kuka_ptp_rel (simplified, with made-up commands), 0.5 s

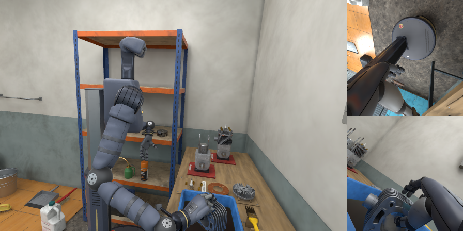R joints -22 15 34 85 126 -60 -108, 397 -396 105, 75 33 -58, 53 23 82, 54, tips 15 12 125, 24 81 126, 6 81 125, -10 41 66, -22 39 59. L joints -39 14 9 136 54 -102 136, 198 150 119, 26 -88 -40, 57 -20 80, 96, tips 15 12 123, 21 -106 124, 4 -106 125, -13 -107 122, -28 -104 102. Torso joints 826. Base. Camera 116 -969 602, 20 96 -18, 98 -19 5

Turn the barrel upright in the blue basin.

R: PTP_REL {A1 0.26, A2 0.02, A3 -0.17, A4 -0.05, A5 -0.17, A6 0.19, A7 0.10}
R: GRIP(43.5)
R: SET_thumb({thumb_x 0.0, thumb_y 6.1, thumb_z 0.0})
R: SET_index({index_x 0.0, index_y -5.2, index_z 0.0})
R: SET_middle({middle_x 0.0, middle_y -5.0, middle_z 0.0})
L: PTP_REL {A1 0.07, A2 0.00, A3 -0.04, A4 -0.03, A5 -0.02, A6 -0.04, A7 0.05}
